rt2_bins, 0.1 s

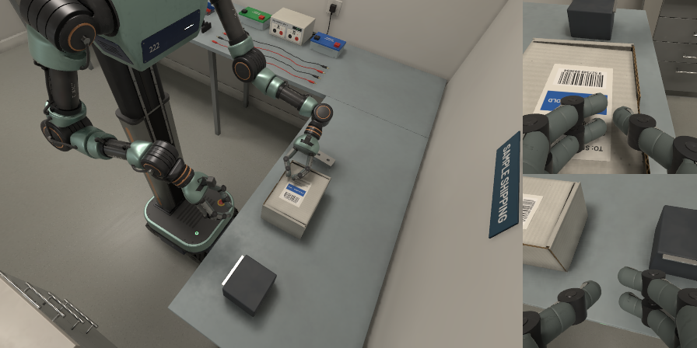R 450 -232 171, 68 18 -71, 26 -97 0, 14, tips 0 -16 145, 12 15 147, -12 15 146. L 546 28 119, 2 -87 -50, -100 -3 0, 4, tips 0 11 145, 12 -10 147, -12 -10 147. Base. Camera 689 -538 882, -25 54 -81, 86 51 7

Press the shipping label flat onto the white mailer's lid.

0 128 128 128 128 128 128 227 128 128 128 128 128 128 128 128 128 128 128 128 128 128 128 247 128 128 128 128 128 128 128 128 128 128 128 128
